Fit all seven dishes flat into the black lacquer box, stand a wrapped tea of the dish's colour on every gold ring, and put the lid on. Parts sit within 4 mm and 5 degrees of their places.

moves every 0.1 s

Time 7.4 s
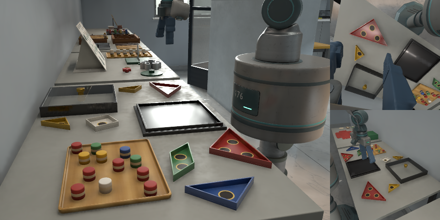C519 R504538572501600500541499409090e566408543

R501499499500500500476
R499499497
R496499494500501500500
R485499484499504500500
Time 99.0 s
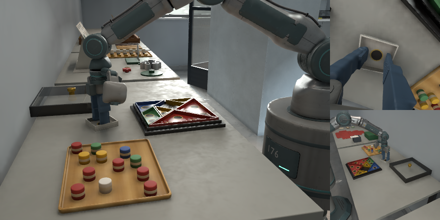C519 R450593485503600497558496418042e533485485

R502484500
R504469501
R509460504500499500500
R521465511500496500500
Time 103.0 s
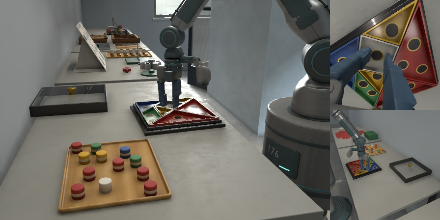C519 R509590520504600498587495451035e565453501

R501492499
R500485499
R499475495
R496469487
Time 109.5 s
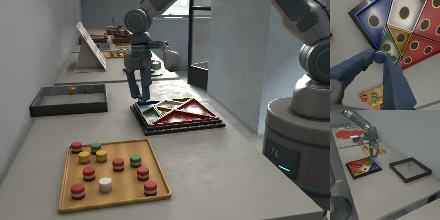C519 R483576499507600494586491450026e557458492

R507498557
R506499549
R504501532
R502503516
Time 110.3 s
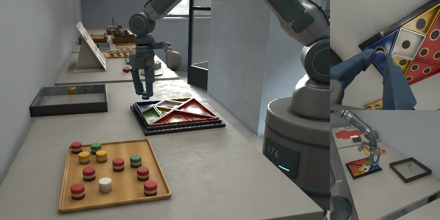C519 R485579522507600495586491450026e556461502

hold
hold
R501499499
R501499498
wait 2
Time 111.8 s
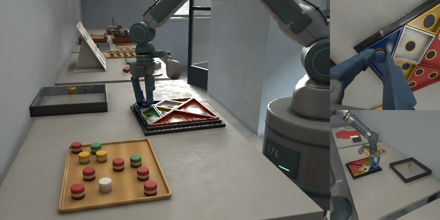C519 R485587521508600495586491450026e552464503

R501500500
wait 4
R501498500
hold
hold
hold
R501498500500500500510
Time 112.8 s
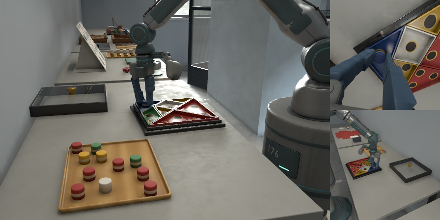C519 R485587521507600495586491450026e552464503

R501498500500500500505
hold
hold
hold
hold
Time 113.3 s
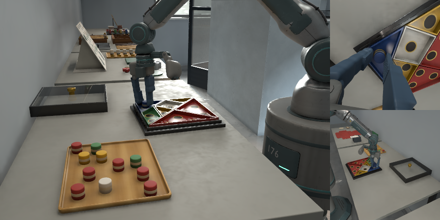C519 R485587521508600495586491450031e552464503

R502492499
R502485498
R500479494
R496478488500499500500
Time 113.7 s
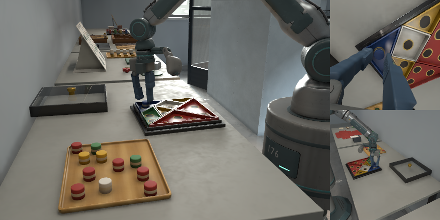C519 R485582520507600495586491450031e554462502

R488484474500498500500
R482493460500496500504
R476498449500495500500
R474499445500495500500
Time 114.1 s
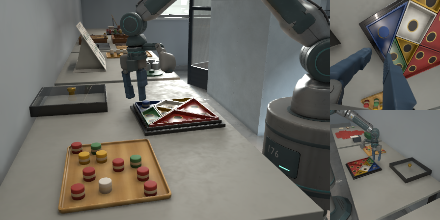C519 R478579505508600496588491454035e552463494

R473498443500495500500
R473499442500495500500
R472498442500495501500
R473499443499495501500
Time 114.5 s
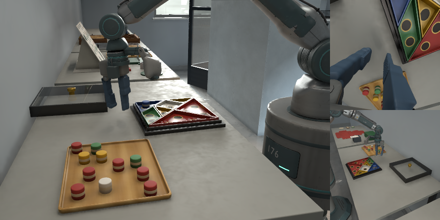C519 R466578480509600497591491461035e545469482

R473498443499495501500
R473499443499495500500
R473499442499495500500
R473499444499495501500
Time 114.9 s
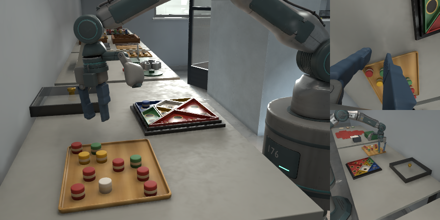C519 R454579456510600497594490468035e537481470

R476498449500496501500
R480499457500497501500
R487504472499498501500
R494508486499498501500
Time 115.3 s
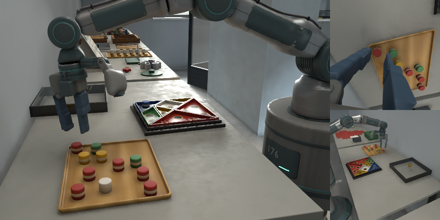C519 R445579437509600498596491472035e531495461

R499509496
R501509499
R502506501
hold
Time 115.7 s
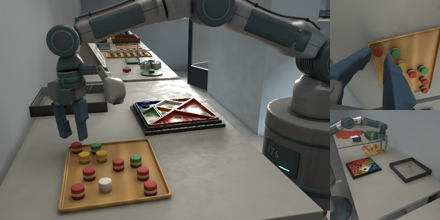C519 R445583436509600498596491473035e530497460

hold
hold
R501503500
R500507501
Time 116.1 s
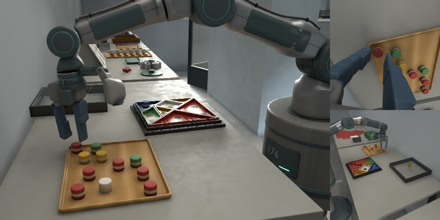C519 R445584436509600498596491473035e530497460

R500511501
R501512501
R501510500
R501507500
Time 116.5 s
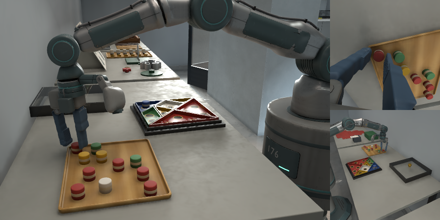C519 R444589437509600498596491473035e529500460

R501504500
R502502500
hold
hold
R502498500500500500486
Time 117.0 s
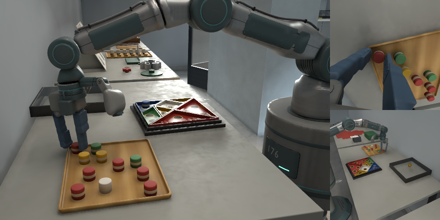C519 R444591437509600498596491473035e528501460

hold
hold
hold
hold
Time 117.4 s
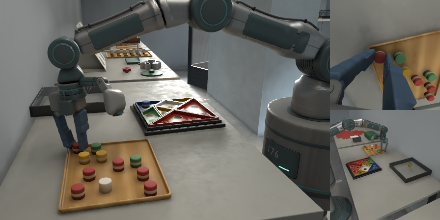C519 R444591437509600498596491473026e528501460

hold
R501499500500500500494
hold
hold
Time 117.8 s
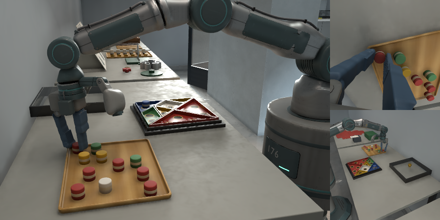C519 R444591437509600497596491473026e528501460

R501493500
R502485500
R504471502
R508463506
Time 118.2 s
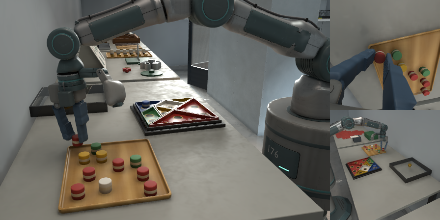C519 R445583437509600497596491473026e529498460

R519467517
R531480528
R541490538
R546496544
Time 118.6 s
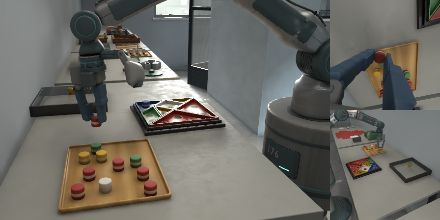C519 R456576448508600497596491473026e539478467

R548499546
R548499545
R548499545
R548499546
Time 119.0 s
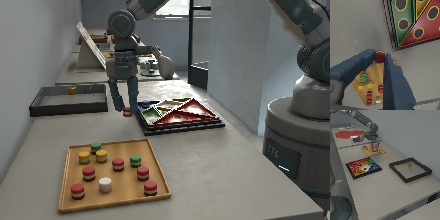C519 R478576470508600497596491473026e552462477

R548499546
R548499545
R548499545
R548499546
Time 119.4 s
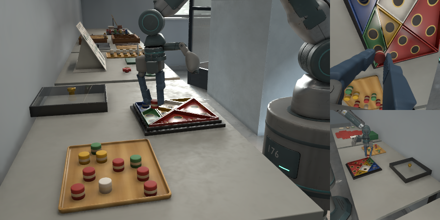C519 R498576490508600497596491473026e564452486

R548498546
R548498546
R548499546
R547499545
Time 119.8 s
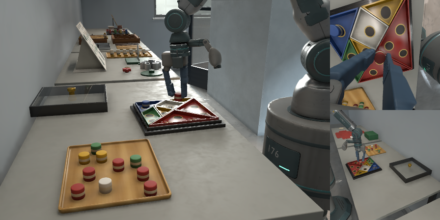C519 R518576510508600496596491473026e577445493

R543499542
R537499536
R525501524
R513502513
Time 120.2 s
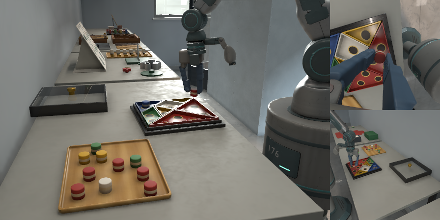C519 R531576523508600497596491473026e585442498

R505506505
R501509501501500500500
R500506500
hold
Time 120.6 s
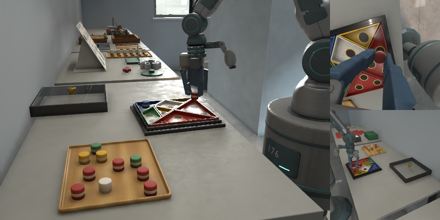C519 R531579524509600498596491473026e583443500

hold
R502502500
R502506499
R502510499
R502511499
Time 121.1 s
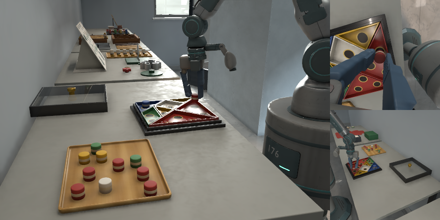C519 R531581524509600498596491473026e581444500

R501512500
R501511499
R501507499
R501503500
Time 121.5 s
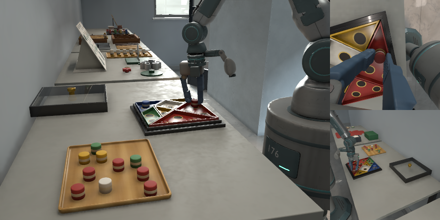C519 R531587524509600498596491473026e578446502

R502500500
hold
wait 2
R501499499500500500510
R501499499500500500506
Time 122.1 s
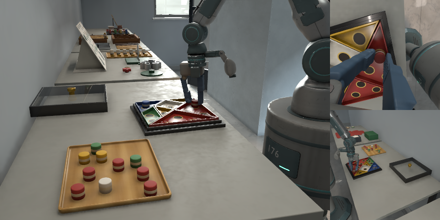C519 R532587524509600498596491473026e578446502

hold
hold
R501499500
hold
hold
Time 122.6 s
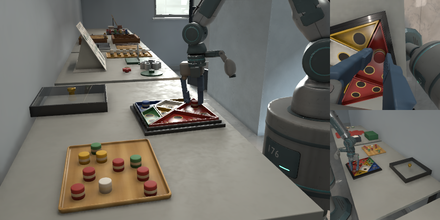C519 R532587524509600498596491473032e578446502

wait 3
R501500500
hold
hold
R501493499
R501486499
R498479494
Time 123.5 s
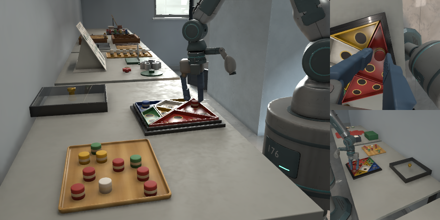C519 R531584524509600498596491473032e579445501

R492477488
R480485475500499500500
R469494463500497500503
R461499454500497500500
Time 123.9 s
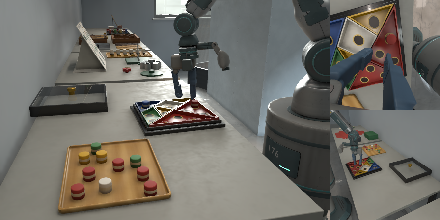C519 R521579511509600498597491476035e579444496

R458499450499497500500
R458499448499497501500
R458499449499497501500
R458498449499497501500
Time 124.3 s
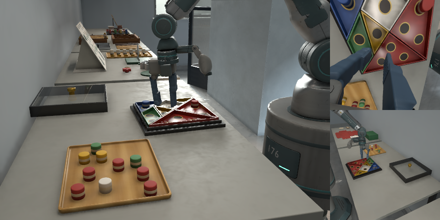C519 R503579490509600499597491480035e569449487

R456499449499497501500
R456499448499497501500
R457499448499497501500
R458499449499497501500
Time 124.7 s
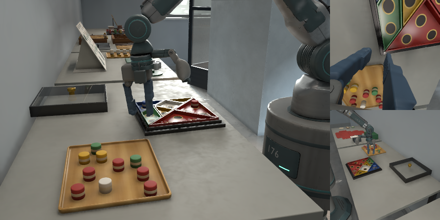C519 R487579470509600499598491483035e557457477

R457499449499497501500
R457499449499497501500
R458499450
R461499453499498501500
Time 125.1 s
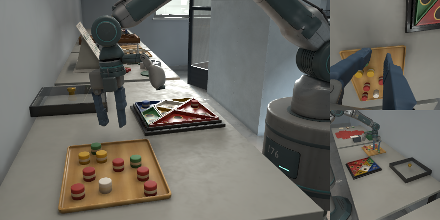C519 R467579446510600499599490487035e546469466

R466500459499497501500
R477503473
R488507486
R496509495
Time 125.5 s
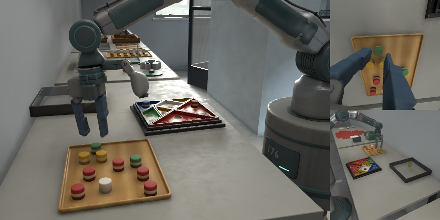C519 R458581436509600499599491490035e539481460

R499510499
R501507500
hold
hold
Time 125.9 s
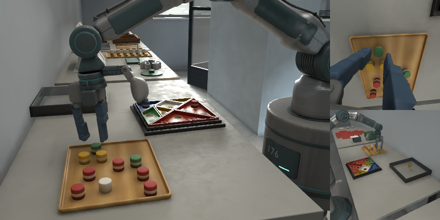C519 R458584435509600499599491490035e538482460

hold
hold
R500502501
R500506502
R500511502
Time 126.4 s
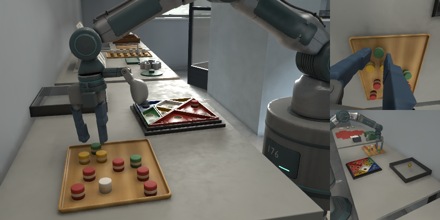C519 R458586436509600499599491490035e537483460

R501512502
R501511501
R501507500
R501503500
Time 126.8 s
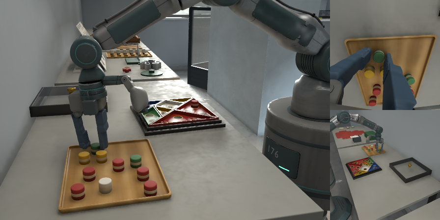C519 R458590436509600499599491490035e536485460

R501501500
hold
R501499500501500500486
hold
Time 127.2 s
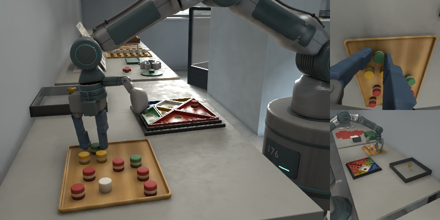C519 R458591436509600499599491490027e536485459

R501498499500500500500
hold
hold
R501499500500500500494
hold
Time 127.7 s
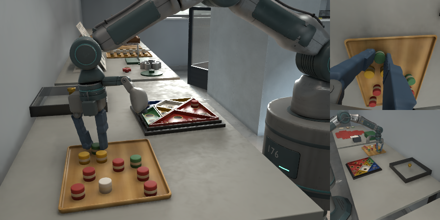C519 R458591436509600499599491490026e536486459

hold
hold
R502492500
R502483501
R504470504
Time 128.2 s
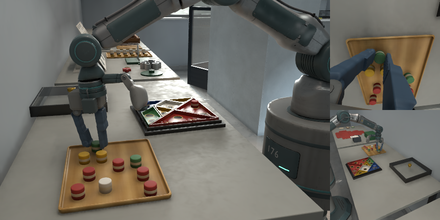C519 R458588436509600499599491490026e537484460

R506462510
R514469525
R522482541
R528493553
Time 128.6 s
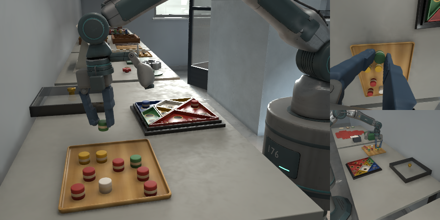C519 R463576447509600499599491490026e543473466

R530497559
R532499560
R532498560
R532498560
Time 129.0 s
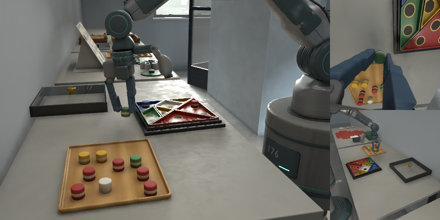C519 R475576472509600498599491490026e552462478

R532499560
R530499557
R527499550
R518500534
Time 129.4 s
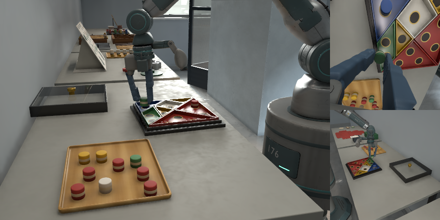C519 R487576496509600498599491490026e559456489

R510502518
R504506506
R502509501
R501506499
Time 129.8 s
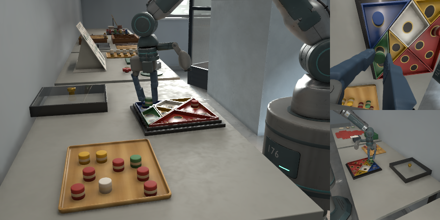C519 R490579501509600499599491490026e559456491

hold
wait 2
R501499500
hold
R502502500
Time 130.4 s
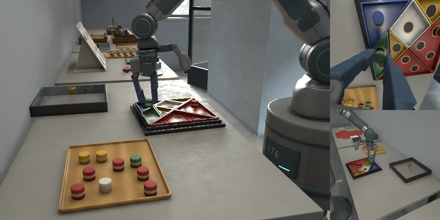C519 R490579501509600499599491490026e559456491

R502505499
R502510499
R502512499
R502513499
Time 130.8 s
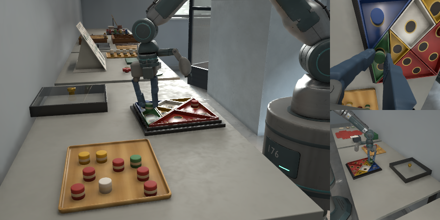C519 R490584501509600499599491490026e557458491

R501511499
R501507500
R501503500
hold
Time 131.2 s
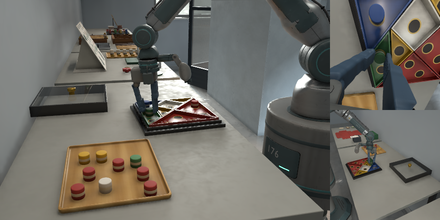C519 R490587501509600499599491490026e555459492

hold
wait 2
R501498499500500500510
R501498499500500500506
R501499500
